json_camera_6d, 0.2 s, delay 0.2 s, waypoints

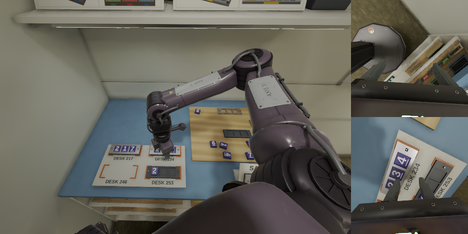R -49 162 647, 2 69 72, 46 64 -62, 44. L -207 422 446, -12 69 72, -62 -61 49, 110. Base. Head -34 46. Camera 644, 0 -69 -72
{"right": {"position": [-0.049, 0.162, 0.647], "rotation": [0.887, -0.346, 0.304, 0.461, 0.636, -0.619], "gripper": 0.044}, "left": {"position": [-0.207, 0.422, 0.446], "rotation": [-0.773, 0.391, -0.500, -0.624, -0.612, 0.486], "gripper": 0.110}, "base": [0.000, 0.000, 0.000], "head": [-0.602, 0.804]}

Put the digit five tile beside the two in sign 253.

{"right": {"position": [0.011, 0.090, 0.717], "rotation": [0.343, -0.711, 0.613, 0.939, 0.244, -0.243], "gripper": 0.044}, "left": {"position": [-0.207, 0.422, 0.446], "rotation": [-0.767, 0.393, -0.508, -0.631, -0.610, 0.480], "gripper": 0.110}, "base": [0.000, 0.000, 0.000], "head": [-0.602, 0.804]}
